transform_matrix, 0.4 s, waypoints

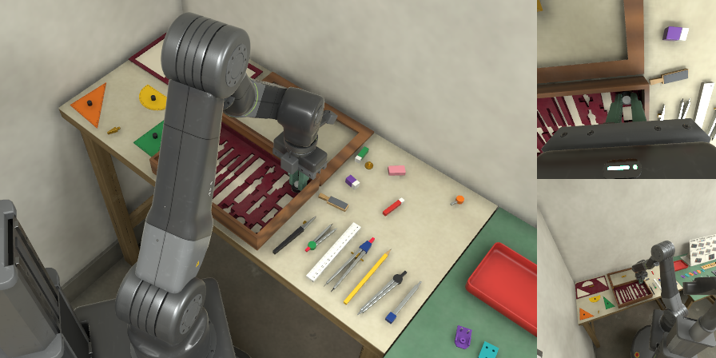R 390 284 35, 0 -1 -100, 57 -82 1, 14. Base. Camera 109 -518 1148, 16 59 -79, 97 -25 0
matrix: 0.821 0.572 0.001 0.390 0.572 -0.821 -0.009 0.284 -0.005 0.008 -1.000 0.035; gripper: 0.014
base: 0.000 0.000 0.000

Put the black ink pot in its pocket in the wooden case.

matrix: 0.815 0.571 0.094 0.389 0.568 -0.821 0.060 0.283 0.112 0.004 -0.994 0.037; gripper: 0.000
